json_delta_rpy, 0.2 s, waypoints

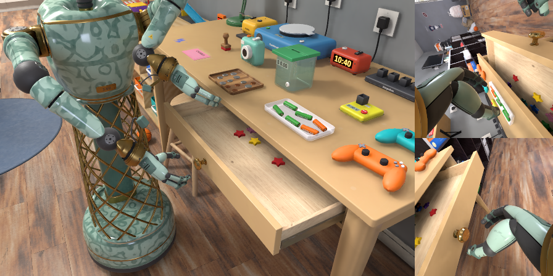R 449 101 40, -25 87 -43, 86 1 -50, 52, tips 13 7 105, 18 72 105, 3 72 105. L 391 220 189, 0 82 -57, -100 0 0, 49, tips 13 -9 105, 18 -70 106, 3 -70 105. Camera 1099 -138 584, -75 37 -55, 45 89 -2

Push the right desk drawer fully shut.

{"right": {"position": {"x": -3.0, "y": 23.6, "z": -5.6}, "rotation": {"roll": -0.5, "pitch": -0.2, "yaw": -0.2}, "grip": 0.65, "thumb": {"thumb_x": 0.1, "thumb_y": -0.3, "thumb_z": 0.0}, "index": {"index_x": 0.0, "index_y": 0.2, "index_z": 0.0}, "middle": {"middle_x": 0.0, "middle_y": -0.2, "middle_z": 0.0}}, "left": {"position": {"x": 0.2, "y": -0.3, "z": -0.1}, "rotation": {"roll": -0.3, "pitch": 0.5, "yaw": -0.1}, "thumb": {"thumb_x": 0.1, "thumb_y": -0.1, "thumb_z": 0.0}, "index": {"index_x": 0.0, "index_y": 0.2, "index_z": 0.0}, "middle": {"middle_x": 0.1, "middle_y": 0.2, "middle_z": 0.0}}}
